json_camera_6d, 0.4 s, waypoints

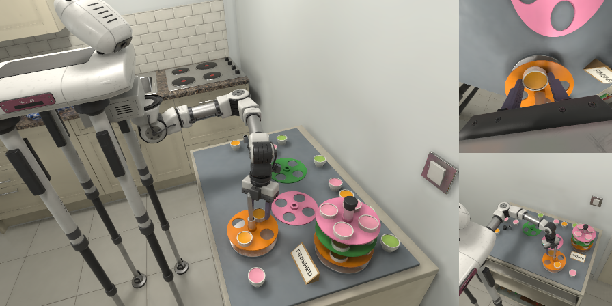R 99 200 950, 1 90 44, 85 22 -48, 49. Base. Camera 808, -11 -81 -58
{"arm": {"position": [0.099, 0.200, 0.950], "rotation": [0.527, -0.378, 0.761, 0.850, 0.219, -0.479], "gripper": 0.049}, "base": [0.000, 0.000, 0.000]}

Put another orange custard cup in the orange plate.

{"arm": {"position": [0.100, 0.204, 0.954], "rotation": [0.527, -0.378, 0.761, 0.850, 0.223, -0.477], "gripper": 0.063}, "base": [-0.001, 0.000, 0.000]}
